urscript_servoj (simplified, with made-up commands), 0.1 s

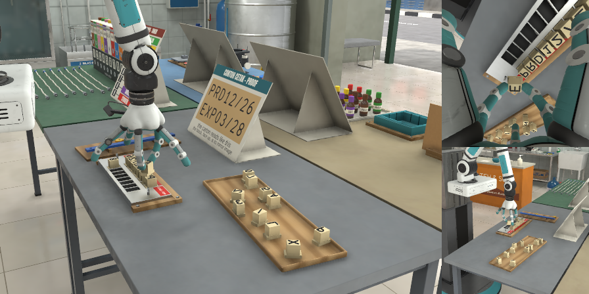R joints -9 28 136 1 16 15, 403 57 95, -1 0 -100, 99 -12 -1, 155, tips 0 -119 127, 112 -36 129, 12 16 148, -69 95 130, -20 -7 149. Torso joints 766. Base. Camera 197 -1053 530, 33 88 -34, 94 -34 0
servoj([-0.1578, 0.4919, 2.3740, 0.0179, 0.2844, 0.2615])
rq_move(6)
set_thumb([0.000, -0.119, 0.127])
set_index([0.112, -0.036, 0.129])
set_middle([0.012, 0.016, 0.148])
set_ring([-0.069, 0.095, 0.130])
set_little([-0.020, -0.007, 0.149])
set_torso([0.766])
set_base([0.000, 0.000, 0.0000])

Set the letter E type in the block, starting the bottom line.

servoj([-0.1869, 0.4858, 2.4215, 0.0674, 0.2500, 0.6448])
rq_move(8)
set_thumb([0.000, -0.119, 0.126])
set_index([0.112, -0.036, 0.130])
set_middle([0.011, 0.015, 0.147])
set_ring([-0.068, 0.094, 0.130])
set_little([-0.018, -0.007, 0.147])
set_base([0.000, 0.000, 0.0001])
